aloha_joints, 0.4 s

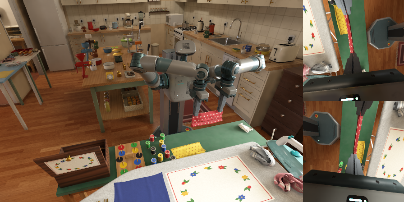R joints 138 29 -119 97 -50 85 -31, 560 -155 1048, 0 0 -100, 100 -6 0, 2. L joints 121 14 -93 85 119 -96 -21, 569 3 1048, 0 -1 -100, -100 5 0, 2. Torso joints 524. Base. Camera 1227 -608 1633, -81 23 -54, 29 96 -3
[2.104, 0.246, -1.622, 1.489, 2.080, -1.681, -0.360, 0.01, 2.407, 0.501, -2.072, 1.693, -0.874, 1.479, -0.539, 0.01, 0.524, 0.000, 0.000, 0.000]

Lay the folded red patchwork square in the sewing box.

[2.105, 0.244, -1.622, 1.487, 2.080, -1.681, -0.360, 0.02, 2.407, 0.502, -2.072, 1.692, -0.874, 1.479, -0.541, 0.00, 0.524, -0.001, -0.078, -0.001]
